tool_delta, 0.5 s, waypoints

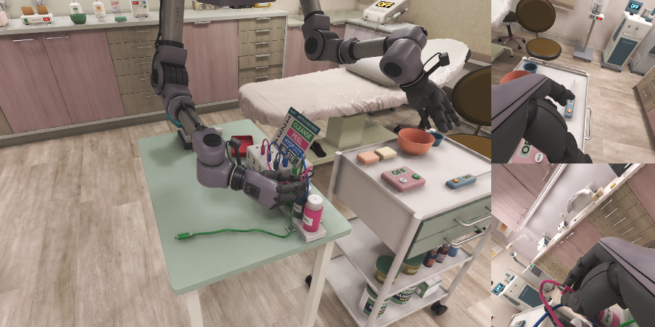R 134 453 579, 93 15 34, 34 2 -94, 8, tips 16 33 125, 21 56 125, 5 56 125, -12 43 56, -28 40 51. L 529 360 699, 36 71 -61, -68 -25 -69, 96, tips 15 12 123, 26 -105 124, 5 -106 125, -16 -106 122, -40 -102 103. Base. Camera 623, 0 57 82, 100 0 0

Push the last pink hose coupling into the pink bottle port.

R493520530499514501492t505538481i498480491m500482490r500500500l500500500 L499500500500500500500 B500500500
